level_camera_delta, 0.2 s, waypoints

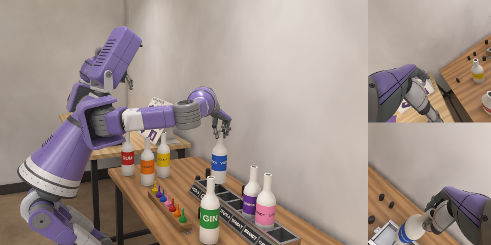R 175 398 1524, 1 100 0, 83 -1 55, 19, tips 15 28 124, 24 62 125, 5 62 126, -10 43 56. L -360 236 1950, 0 100 0, -90 0 -43, 96, tips 15 12 123, 23 -106 124, 6 -106 125, -10 -40 66. Base. Camera 703, 0 22 98, 100 -2 0

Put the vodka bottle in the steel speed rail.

R467498518500490501485t501520494i498490497m500490496r500500500 L500500500t500500500i500500500m500500500r500500500 B500500500
